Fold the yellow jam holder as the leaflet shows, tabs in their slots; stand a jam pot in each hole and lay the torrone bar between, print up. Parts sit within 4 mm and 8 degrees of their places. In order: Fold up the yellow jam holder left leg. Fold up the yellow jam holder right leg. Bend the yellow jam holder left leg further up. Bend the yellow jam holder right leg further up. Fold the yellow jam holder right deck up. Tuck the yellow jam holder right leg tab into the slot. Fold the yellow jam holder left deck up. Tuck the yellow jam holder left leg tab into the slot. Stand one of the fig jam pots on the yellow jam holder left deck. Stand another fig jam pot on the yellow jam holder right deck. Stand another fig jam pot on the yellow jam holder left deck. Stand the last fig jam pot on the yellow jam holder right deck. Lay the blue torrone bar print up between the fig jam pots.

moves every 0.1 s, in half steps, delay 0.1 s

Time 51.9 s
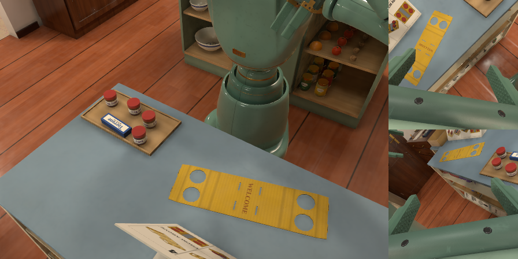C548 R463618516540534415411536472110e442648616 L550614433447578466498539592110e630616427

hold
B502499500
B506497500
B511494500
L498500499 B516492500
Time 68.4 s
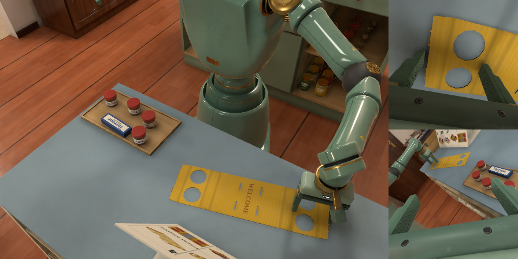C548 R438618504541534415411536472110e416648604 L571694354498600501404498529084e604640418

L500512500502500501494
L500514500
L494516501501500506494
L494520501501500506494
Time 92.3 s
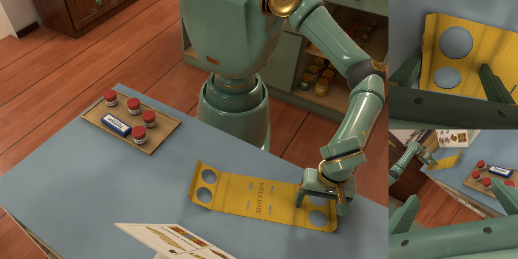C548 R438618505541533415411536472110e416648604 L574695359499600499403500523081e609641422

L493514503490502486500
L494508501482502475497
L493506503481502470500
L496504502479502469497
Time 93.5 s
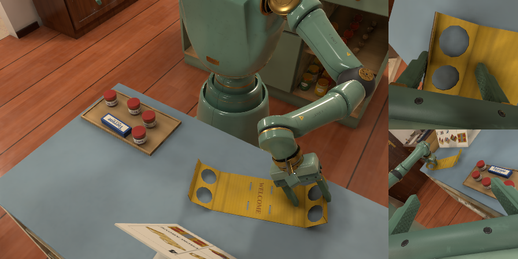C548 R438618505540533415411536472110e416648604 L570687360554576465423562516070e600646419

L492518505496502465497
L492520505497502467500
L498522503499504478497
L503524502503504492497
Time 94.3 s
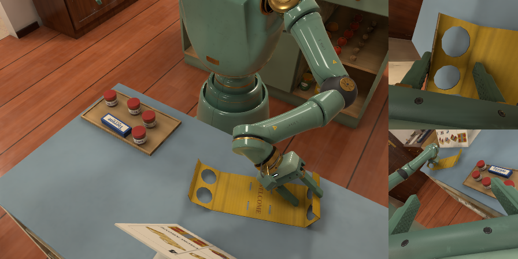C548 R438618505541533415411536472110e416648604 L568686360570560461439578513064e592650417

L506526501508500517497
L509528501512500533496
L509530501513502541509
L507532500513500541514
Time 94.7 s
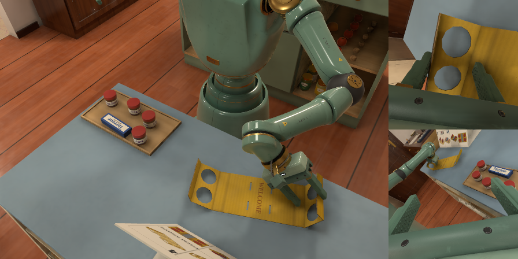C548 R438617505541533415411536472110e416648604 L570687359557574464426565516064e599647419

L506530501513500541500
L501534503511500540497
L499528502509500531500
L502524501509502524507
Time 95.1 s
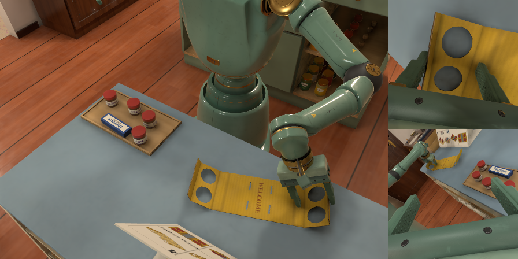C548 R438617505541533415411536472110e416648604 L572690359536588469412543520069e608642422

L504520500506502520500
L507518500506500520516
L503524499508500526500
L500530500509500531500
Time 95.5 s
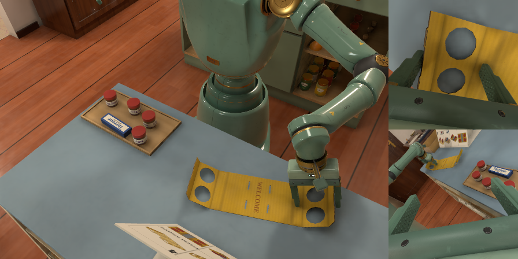C548 R438617505541533415411536472110e416648604 L574691359519594473406525522085e614637424

L497530501508500536500
L494530501508500533497e521474511
L493524503506500518500
L495518504502500504497
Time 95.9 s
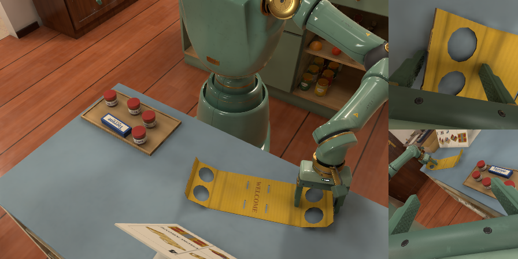C548 R438617505540533415411536472110e416648604 L573694359497598479403502523081e619631427

L495516504500500496497
L493514503500500493497
L495512504498500480497
L495508504497500467497
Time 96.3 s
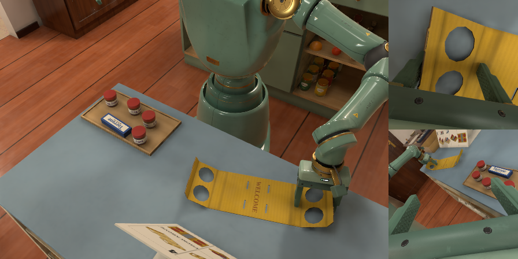C548 R438617505540534415411536472110e416648604 L572694359501597478403506522075e618633426

L494506506495500462497
L492506505494502461497
L492506505494502461497
L492508505494502461497
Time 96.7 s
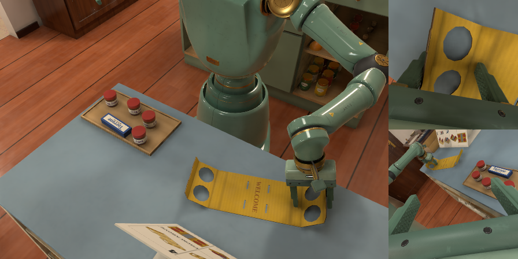C548 R438618505540534415411536472110e416648604 L571691359526592472408532521067e610639422

L491510506494502461497
L493512507494500461497
L494514506495500462497
L494516506496502460497
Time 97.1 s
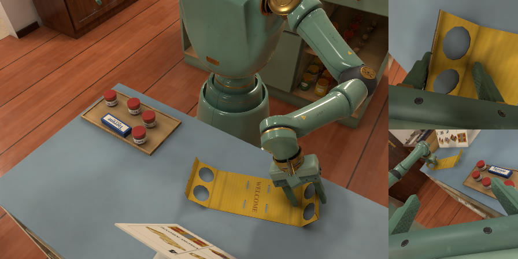C548 R438618505540534415411536472110e416648604 L568689360549580466419557517059e601645419

L494516506496502460497
L496520507497502463497
L494524506500502477497
L497530505504502490497
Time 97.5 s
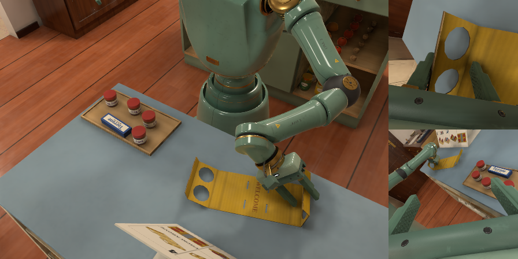C548 R438618505541533415411536472110e416648604 L566688360567564462435575513050e592649417

L500528504504502498497
L501528506506502499497
L504526505506500499497
L505524503504500500497
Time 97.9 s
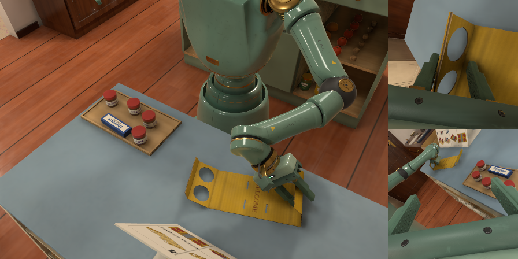C548 R438618505541533415411537472110e416648604 L565689360567564462436576514040e591650416

L507522504503500499497
L507520504503500499497
hold
L510516504504500500500
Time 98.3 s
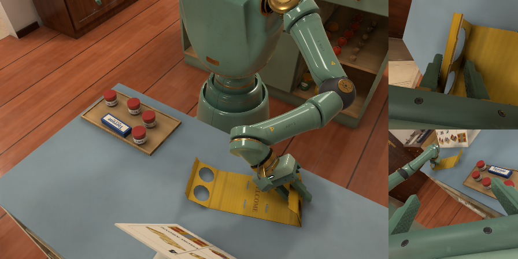C548 R438618505541533415411537472110e416648604 L565689360566564462435575514034e591650417

L508518503502506513500
L505516503500512526500
L511510502501512533500
L516504501501510533517
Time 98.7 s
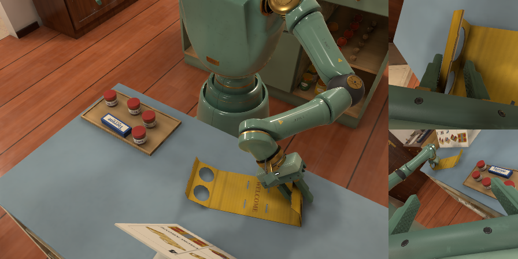C548 R438618504541534415411536472110e416648604 L566690360552574458425563518035e600647419

L522496499498510534500
L524488496493510534531
L520482494491510534500
L519478500492508532500
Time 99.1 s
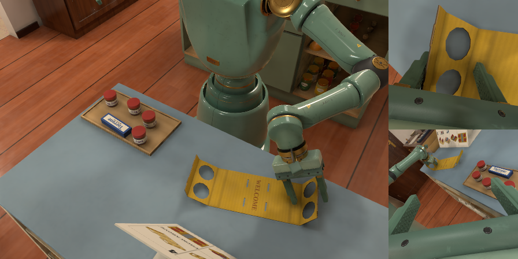C548 R438618504541534415411536472110e416648604 L571687360526583451411541522066e615635424

L518478532494506522500
L515486563496504510507
L508496566497502508500
L503504556496502514511
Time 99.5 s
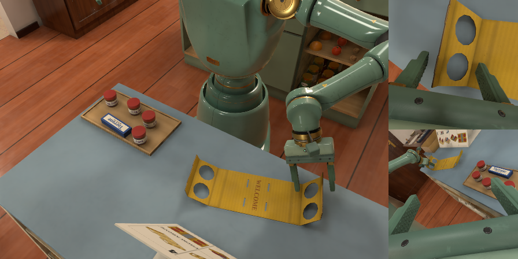C548 R438617504541534415411536472110e416648604 L573685370518583448409534523073e624617430

L492508540494502522500
L483510527491502525513
L480512518489504529500
L477514514490504531512
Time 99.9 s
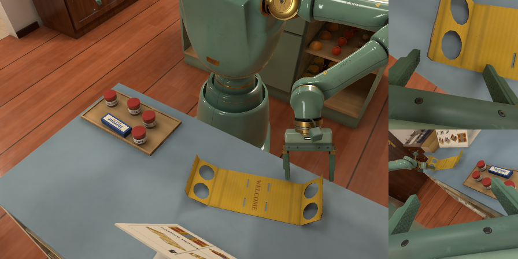C548 R438618504541534415411536472110e416648604 L570687376502582442404518523097e626607434

L477512514490504531500
L480510513490504527500
L488506509494504517500
hold
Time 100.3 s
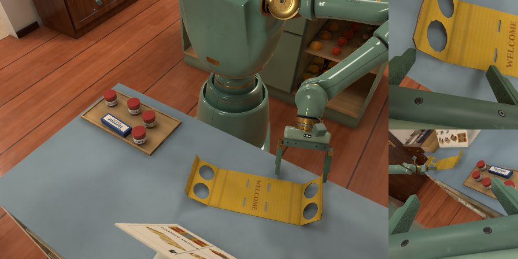C548 R438617504541534415411536472110e416648604 L566690379485577437403501525109e628604436

hold
L500500500
L500492500e504502505
L499456502
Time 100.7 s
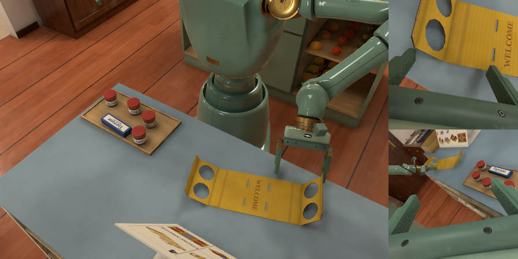C548 R438618504541534415411536472110e416648604 L566689379484576437403501525109e628604437

L497420501
L481416500507500497500
L461434499514500497500
L434464497522500495500
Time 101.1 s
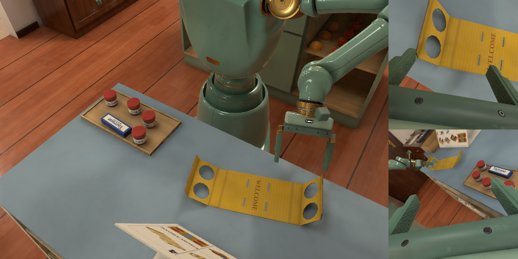C548 R438618505540534415411536472110e416648604 L562673379486579441403501525109e627596439

L415486497529500495500
L420502500529498495500e459694433
L429508501526498495500e430696443
L420508500526500495500
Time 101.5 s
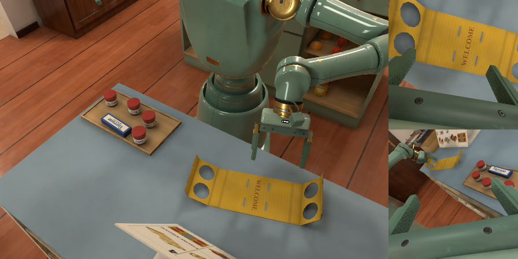C548 R438617504540534415411536472110e416648604 L543672378490592461403500525109e618630426

L406512501529502495500
L395512499530502493500
L395512499531502491500
L397514500531502491500
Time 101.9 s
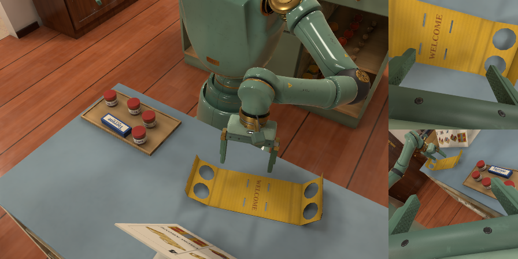C548 R438618504540534415411536472110e416648604 L524675378495598481403500526109e590644414

L398518501533500492500
L413518500528500493500
L451510500515500495500
hold
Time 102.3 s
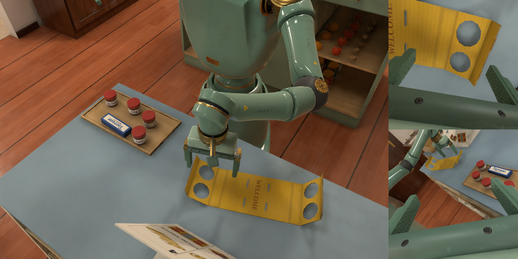C548 R438618504540534415411537472110e416648604 L506678378501600500404500527109e567643410

hold
hold
hold
hold
L502500501
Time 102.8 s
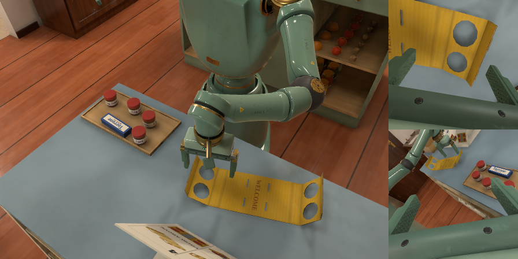C548 R438618504541534415411536472110e416648604 L506678378500600500403500526109e568643410

L502502501
hold
hold
L501526498
L502554497
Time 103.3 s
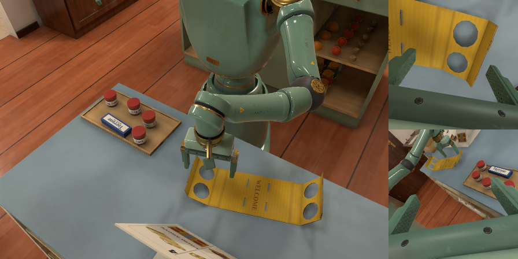C548 R438618504541534415411536472110e416648604 L506679378500600500403500526109e568644410

L500566496
L499560497501500503500e498544518
L500542500503500514500
L503522499505500522500
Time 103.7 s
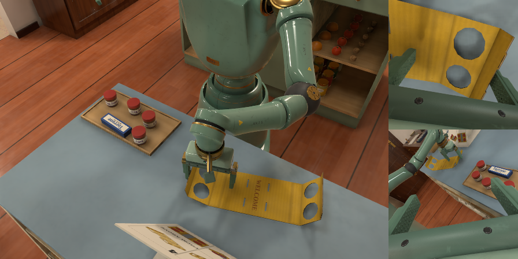C548 R438618504540534415411536472110e416648604 L506693377498600501404498526109e568653414

L508512498502500515500
L511518497500500504485
hold
hold
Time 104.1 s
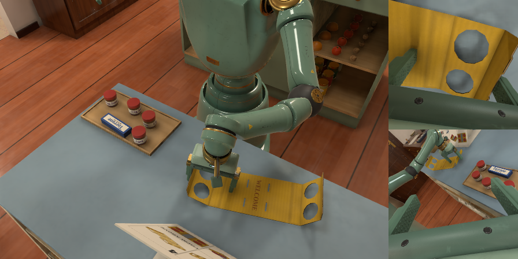C548 R438618505540533415411536472110e416648604 L507693377490600502404490526097e571654415

hold
hold
L507510497503500518500
L509504496503498533500
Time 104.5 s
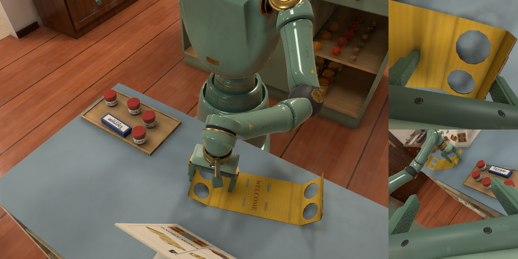C548 R438618505541533415411536472110e416648604 L507693377486599502405486526096e573655415

L512504496504498540500
L515504495504498540497
L518506494504496540497
L518508494504496540497
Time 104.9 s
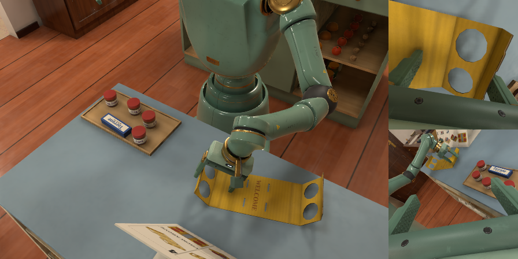C548 R438618505541533415411536472110e416648604 L509689376458590503413458524088e585659420

L520512494505494538497
L521514492505494538497
L523518493506494536497e528540546
L521522492506494536497
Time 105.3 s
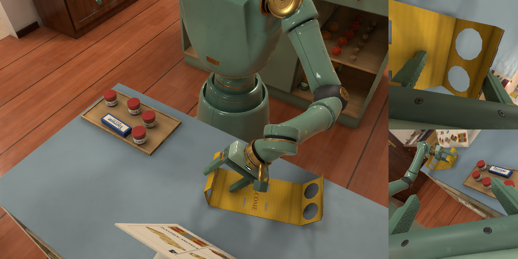C548 R438618505541533415411536472110e416648604 L512687376432574504428433520076e594665427

L520526494506494536497
L519528493504492531497
L513530494502494515497
L507530497499496497497
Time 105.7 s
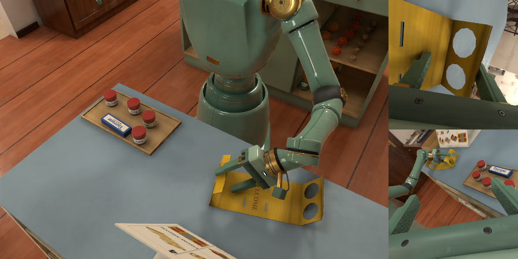C548 R438618505541533415411536472110e416648604 L515686375417555502446417516063e596672435

L498526499492494479497
L492520502485492467497
L486512503483492463497
L483504504484492464512
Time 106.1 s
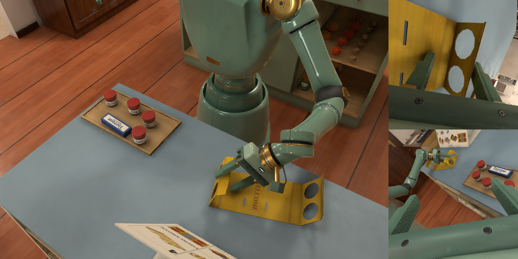C548 R438618504541534415411536472110e416648604 L514688375431571490428433520055e598669433

L483498504486494473500
L488496504489496479517
L491498504490496482500
L491496504489496484505
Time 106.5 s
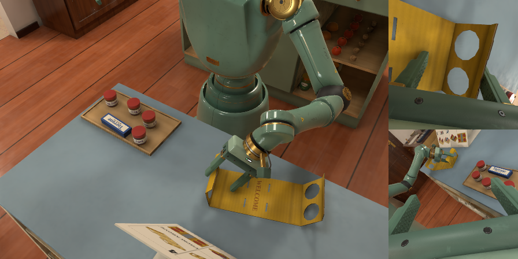C548 R438617504540534415411536472110e416648604 L512687376442580482419446522073e596666429

L488488504484494481500e482496487
L488484512481494477500e481496486
L500488542485496482500e506494499
L516492569492498490506e535494515
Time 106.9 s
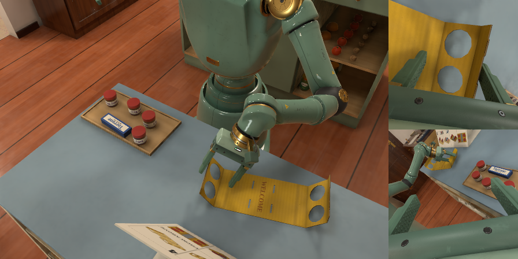C548 R438618504541534415411536472110e416648604 L510685380455584470411461524078e594665427

L522498568493498493500
L520506552487498490508
L515514533482498484500
L514516516478496479508
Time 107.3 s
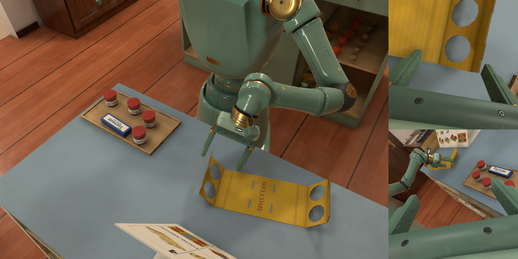C548 R438618504541534415411536472110e416648604 L514686391462584461408471526092e600665431

L512514507476496478500
L511514505474496477509
L511514505474496477500e480524509
L511512505476496478500
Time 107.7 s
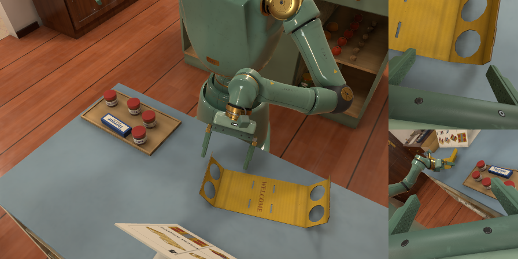C548 R438618504541534415411536472110e416648604 L517689392477580444404492527109e597668431

L507508504485498486500
hold
hold
L500500500500500500500
hold
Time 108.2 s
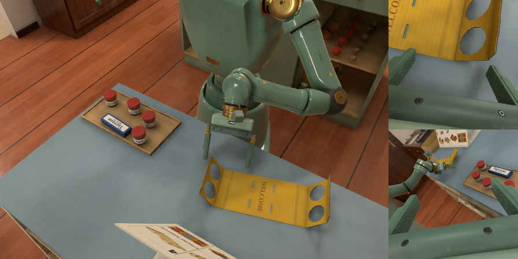C548 R438618504541534415411536472110e416648604 L517690392482577438404499527109e596670432

L502502497
L505504480
L509508463500502500500
L508518472501502503500
L506524490
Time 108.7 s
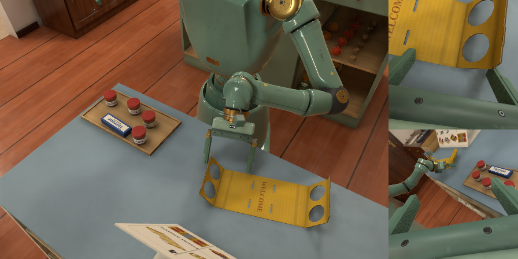C548 R438618504541534415411536472110e416648604 L519691387482577438404499527109e598667431

L508518498
L511514497500500500488
L517516496
L514516497503500502486
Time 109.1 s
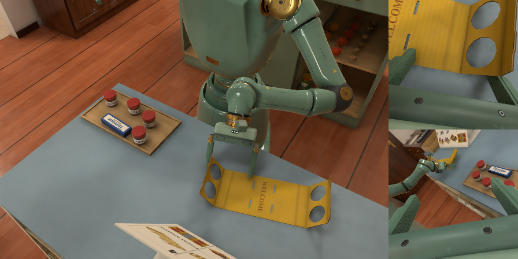C548 R438618505541533415411536472110e416648604 L520693386482575437404500528096e600666432

L517518496503500499500
L513518498504500500489
L511520497506500499500
L504522500504500498490
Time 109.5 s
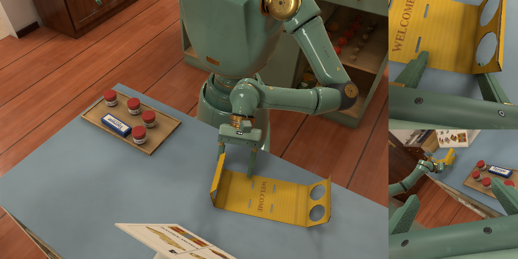C548 R438618505541533415411536472110e416648604 L523693386483575437404502528072e602665432

hold
hold
L503520499
hold
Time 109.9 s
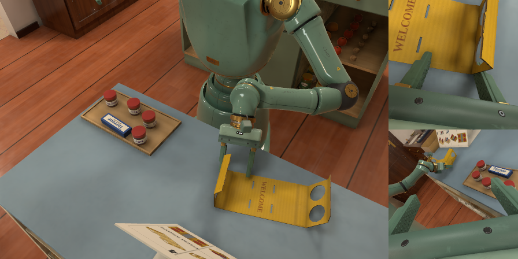C548 R438618505541533415411536472110e416648604 L523693386483575436404503528064e602665432

hold
L503518499508500510493
L503514499511500521486
L506512499514500530500
L509510496514500534494
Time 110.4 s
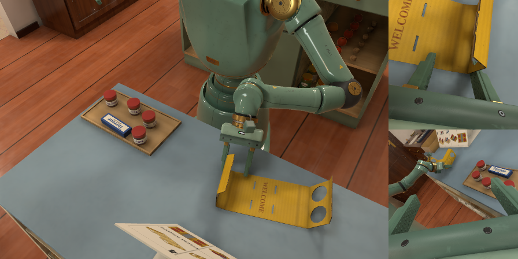C548 R438618505541533415411536472110e416648604 L523692386476575438404492528052e608661433

L509510496513498529500
L510512495511498523494
L512512496511500521500e532480517
L512512496509500520500e527484517
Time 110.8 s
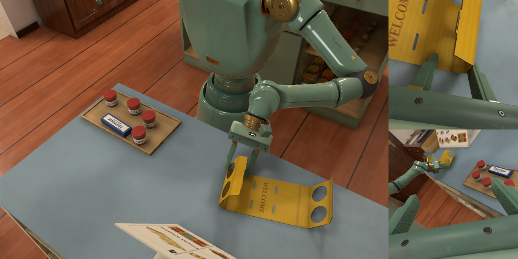C548 R438618505541533415411536472110e416648604 L524691385458571444409468527044e617655436

Le515490509
hold
hold
hold
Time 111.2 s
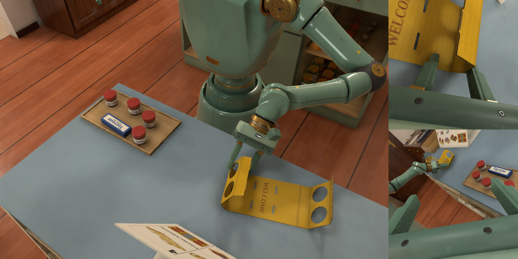C548 R438618505541533415411536472110e416648604 L525691385454570445411463527043e619653437

L509516496508500510490
L514518497509500520478
L515520498508500517500
L511514497
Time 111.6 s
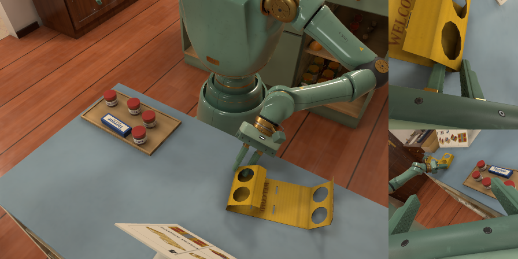C548 R438617505541534415411536472110e416648604 L526692385447567448415454526020e623650439

L503508499500498488500
L493502503497498475517
L488496504495500474500
L488492504494500475521
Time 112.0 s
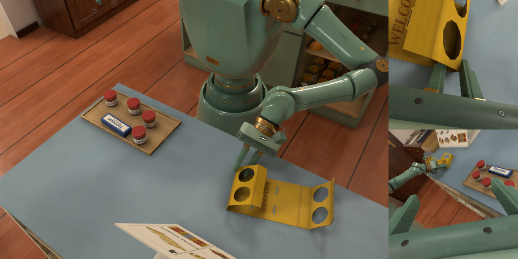C548 R438618504541534415411536472110e416648604 L525691385453570446412462527036e619651436

L490492505496500476500
L490490508495500478503
L498486527495500481500
L504482543500500481506
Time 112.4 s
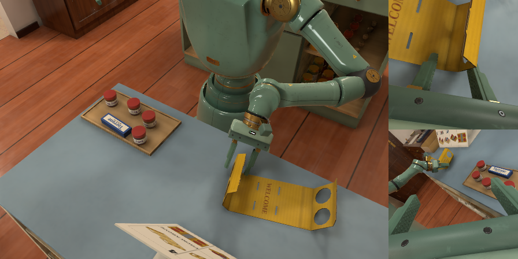C548 R438617504540534415411536472110e416648604 L524689387466575443406479528046e613655432

L501478536501498475500
L493474519503498469507
L486472508503498464500
L486470503503498462507
